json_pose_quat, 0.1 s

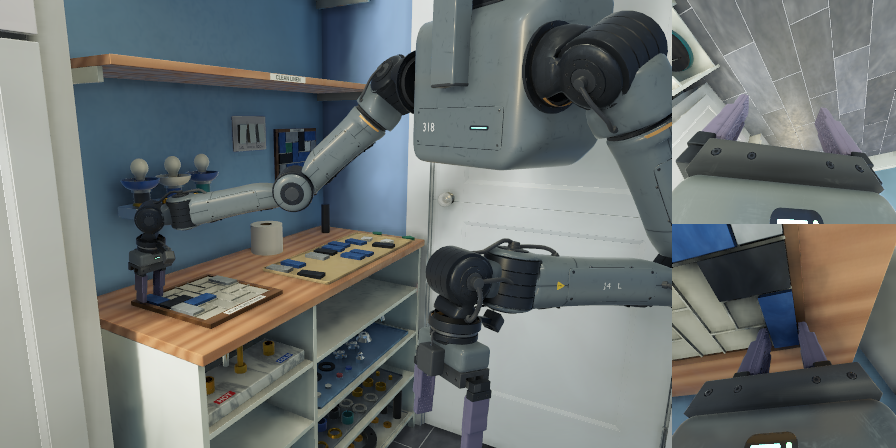R 563 -589 29, 8 -13 -99, 86 52 0, 40. L 267 218 55, 9 5 -99, 2 100 5, 94. Base. Camera 677 685 465, -45 -87 -21, -89 46 0
{"right": {"position": [0.563, -0.589, 0.029], "rotation": [0.065, 0.490, 0.869, -0.037], "gripper": 0.040}, "left": {"position": [0.267, 0.218, 0.055], "rotation": [0.044, 0.011, 0.999, 0.024], "gripper": 0.094}, "base": [0.000, 0.000, 0.000]}

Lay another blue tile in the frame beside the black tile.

{"right": {"rotation": [0.066, 0.490, 0.869, -0.037], "gripper": 0.051}}
